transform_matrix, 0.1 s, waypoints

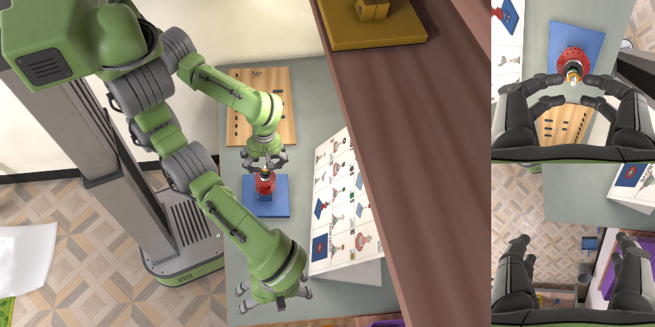R 192 -622 262, 0 0 -100, 98 -18 0, 126, tips 18 -74 147, 18 74 147, -18 74 147, -18 -74 147. L 328 -262 171, 0 0 -100, -97 24 0, 24, tips 18 20 131, 18 -20 130, -18 -19 130, -18 19 130. Base. Camera 110 -768 1062, 16 51 -85, 92 -38 -5
right matrix: 0.185 0.983 -0.004 0.192 0.983 -0.185 0.003 -0.622 0.002 -0.004 -1.000 0.262; gripper: 0.126; thumb: 0.018 -0.074 0.147; index: 0.018 0.074 0.147; middle: -0.018 0.074 0.147; ring: -0.018 -0.074 0.147
left matrix: -0.236 -0.972 0.000 0.328 -0.972 0.236 -0.002 -0.262 0.002 0.000 -1.000 0.171; gripper: 0.024; thumb: 0.018 0.020 0.131; index: 0.018 -0.020 0.130; middle: -0.018 -0.019 0.130; ring: -0.018 0.019 0.130
base: 0.000 0.000 0.000

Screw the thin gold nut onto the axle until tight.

right matrix: 0.183 0.983 -0.006 0.191 0.983 -0.183 -0.001 -0.622 -0.002 -0.006 -1.000 0.263
left matrix: 0.232 -0.973 -0.001 0.319 -0.973 -0.232 0.000 -0.263 0.000 0.001 -1.000 0.171; gripper: 0.023; thumb: 0.019 0.017 0.131; index: 0.018 -0.019 0.130; middle: -0.018 -0.018 0.130; ring: -0.018 0.018 0.130
